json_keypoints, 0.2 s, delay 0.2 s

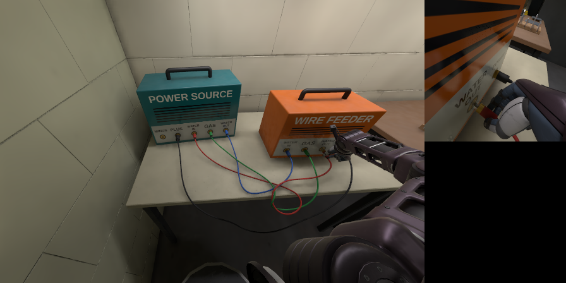R 311 -719 859, 41 3 -91, -31 -93 -17, 10, tips 13 27 104, 20 51 106, 5 50 105, -9 36 47, -18 35 43. Base. Head -24 43. Camera 126 -38 1366, 67 -30 -68, -41 -91 0
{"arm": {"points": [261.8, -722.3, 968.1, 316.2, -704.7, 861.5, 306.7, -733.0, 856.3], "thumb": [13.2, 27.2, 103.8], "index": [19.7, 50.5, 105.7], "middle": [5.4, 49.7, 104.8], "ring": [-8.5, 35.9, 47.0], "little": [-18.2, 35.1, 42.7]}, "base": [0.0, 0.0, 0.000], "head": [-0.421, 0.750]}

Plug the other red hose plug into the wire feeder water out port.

{"arm": {"points": [267.3, -724.0, 969.8, 320.3, -711.6, 862.4, 314.0, -730.3, 859.0], "thumb": [14.6, 46.5, 96.6], "index": [18.2, 40.6, 102.3], "middle": [4.9, 42.2, 101.4], "ring": [-8.9, 35.4, 46.7], "little": [-17.8, 35.1, 42.6]}, "head": [-0.420, 0.753]}
